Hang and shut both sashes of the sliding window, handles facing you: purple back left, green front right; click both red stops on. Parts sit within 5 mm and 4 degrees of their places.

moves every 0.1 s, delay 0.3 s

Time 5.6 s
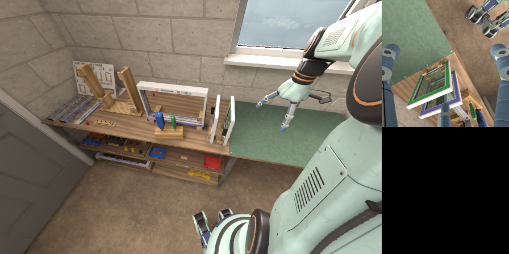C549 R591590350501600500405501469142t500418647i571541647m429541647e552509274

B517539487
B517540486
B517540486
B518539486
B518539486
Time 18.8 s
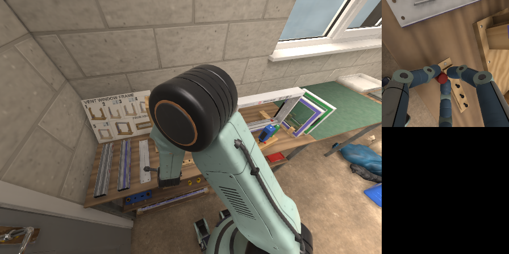C549 R468667325476585547559474576014t500483646i510506644m486509646e504529290

R555494532500497499500
R557493529
R558490526502498500500
R559487522503498499500
R560486519503498499500
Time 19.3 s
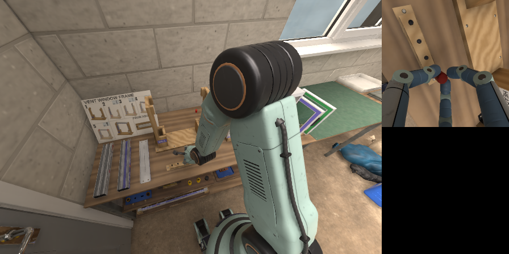C549 R498663343472585544554476581014t500483646i509506644m486509646e526525300

R560485518503498499500
R561485516502498499500
R561484515502497498500
R561483516502497498500
R560484515501497499500
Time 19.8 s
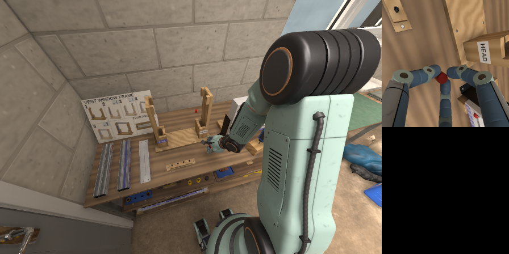C549 R530656355470583546551473582014t500483646i509506644m486509646e546521300

R559484516500496499500
R552484523499493498500
R541486531498492498500
R523498539497492498500
R507510542498493499500
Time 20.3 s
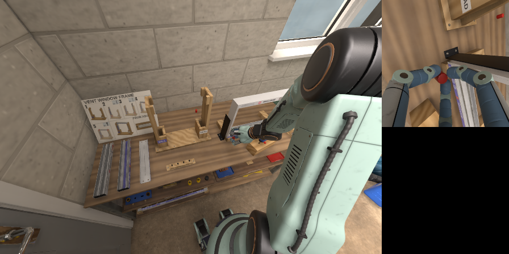C549 R564647364468583546546471584014t500483646i509506644m486509646e562520298

R501517531
R502517516
R502510506
hold
hold
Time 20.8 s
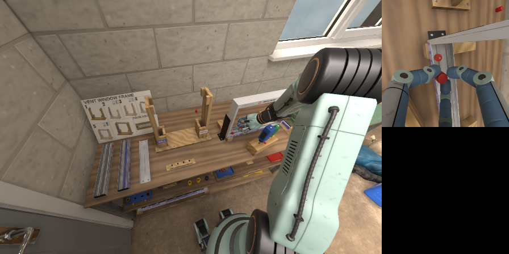C549 R575648382464585538534474590014t500483646i509506644m485509646e569530308

R493508504500500499500
R487517508
R484520510501500498500
R486518509
R491514505
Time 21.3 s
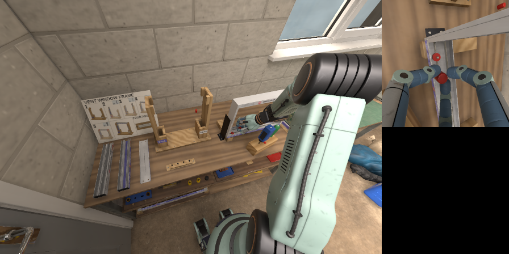C549 R575652385464585539534473590014t500483646i509506644m485509646e570532311

R497510502
R500508500
R500507500
R500505500
Rt500503499i501500500
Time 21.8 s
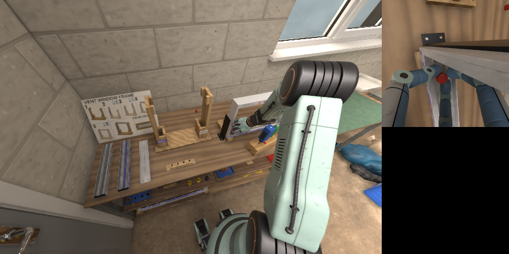C549 R569661388466585539534472590014t500483646i509506644m485509646e568538317

Rt500504499
Ri500499500
Rt500503499i499500500m503496498
Rt500501500m501499500
Rt500499500i501501500m499501500
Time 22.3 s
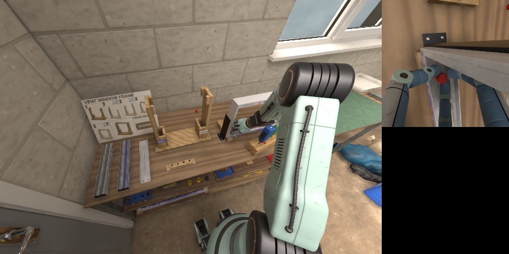C549 R569663388466585539534472590014t500483646i510506644m485508646e568539318

Rt500497500i503502500m497502500
Rt500495500i505503500m495502500
Rt500492500i509505501m494503500
Ri508505502
Rt500498500i507504502
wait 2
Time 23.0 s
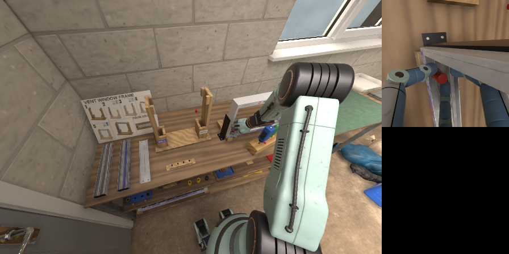C549 R569663388466585539534472590028t500476647i516510645m480511646e568539318

R502495498
R504489496
R505483493
R506479491500501500500
R508477488502505500500
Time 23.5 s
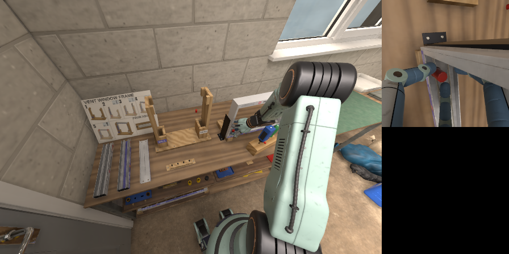C549 R570662388466585539533472590034t500475647i521512646m478512646e568538317

R509479485504511500500
R508486481505516500500
R505494477505520500500
R499498474504520500500
R492498474503517500500
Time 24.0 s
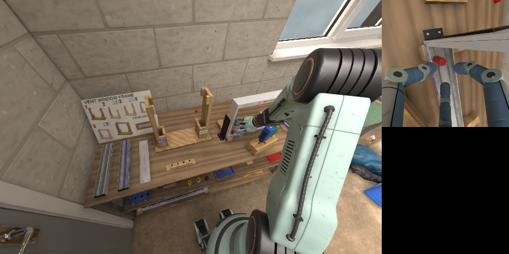C549 R574651382471583547544468584034t500475647i521512646m478512646e567529308

R483498477502514500500
R475497481503512501500
R468497485503510501500
R463497490502509501500
R459498493502509501500
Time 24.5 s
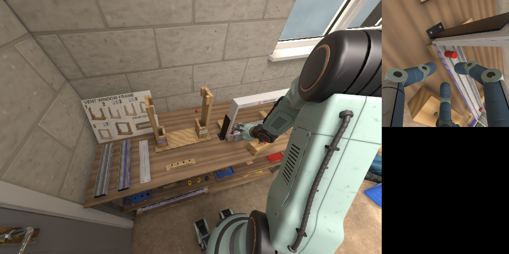C549 R570648369489579560568463563034t500475647i521512646m478512646e560521299

R456498496501508502500
R450497499501507503500
R445496501501506503500
R441496501500506504500
R440496501500505505500
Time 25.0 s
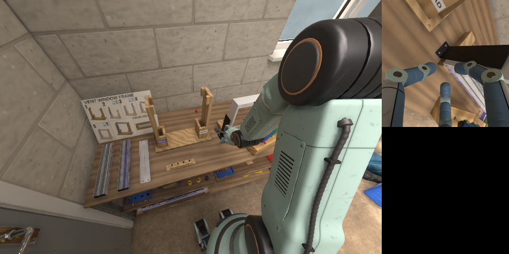C549 R548647365498577564578462549034t500475647i521512646m478512646e548517294

R451497500500503505500
R466497500500502504500
R483498500
R494499500
hold
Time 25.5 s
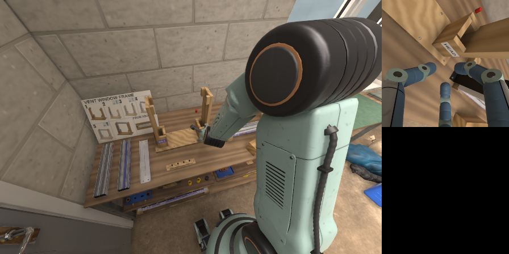C549 R520645365498577564584466542034t500475647i521512646m478512646e535517292

hold
hold
hold
B501502500
B504508500
B509517500
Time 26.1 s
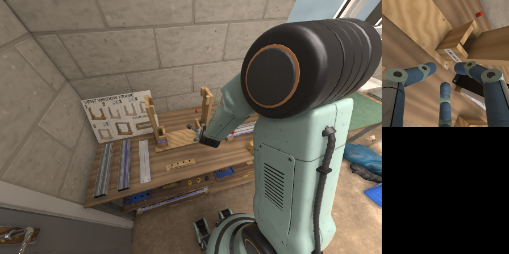C549 R516644365498577564585467542034t500475647i521512646m478512646e533517291

B513524500
B515527500
B515527500
B513525500
B510519500
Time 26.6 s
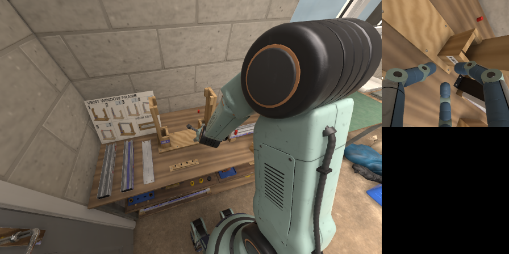C549 R516644365498577564585468542034t500475647i521512646m478512646e533517291

B506511500
hold
hold
hold
hold
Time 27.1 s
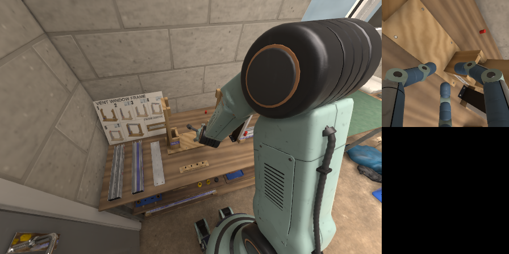C549 R517644365498577564585467542034t500475647i521512646m478512646e534517291

hold
hold
hold
R499500514502501499500t500499500i501501500m499501500
R498500530503502497500
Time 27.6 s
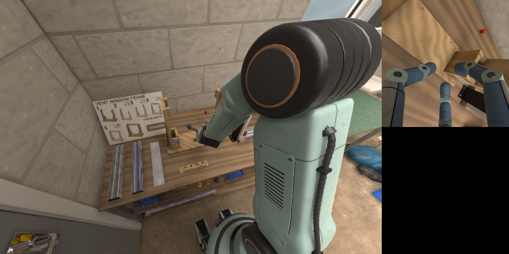C549 R517644365498577564585467542034t500475647i521512646m478512646e533517291

R496499547505504495500
R495498559506505495500i501500500
R494498564506507495500
R495498565506509495500
R497501565506510497500
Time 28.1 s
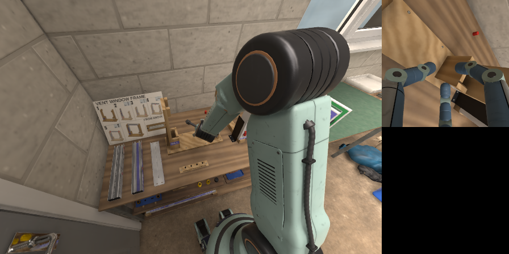C549 R516644377503574568585462537036t500474647i522513646m477513647e531521297

R501506565505511499500
R508515562504511501500
R513524557503511503500
R517533551503511505500
R520539546503511506500
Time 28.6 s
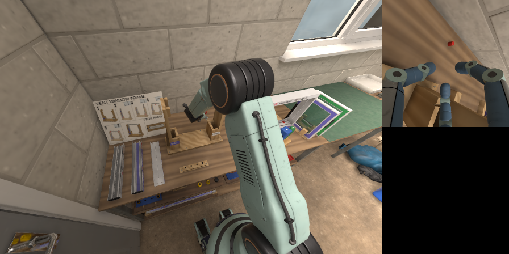C549 R515645412521567572587454518036t500474647i523513646m477513647e525538314

R520541542503508505500
R517538536503504504500
R513529527502502502500
R508519518
R503509509
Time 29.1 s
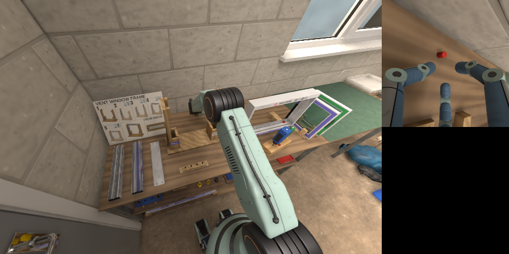C549 R524664439529566569592461499036t500474647i523513646m477513647e525566332

hold
hold
R500500500
R501501501
R503505504
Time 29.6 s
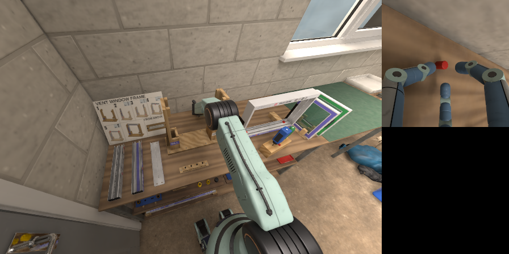C549 R528673448529566569593462497036t500474647i523513646m477513647e527579337

R505509508
R508513512501500500500
R508513514
R506510512
R504506509
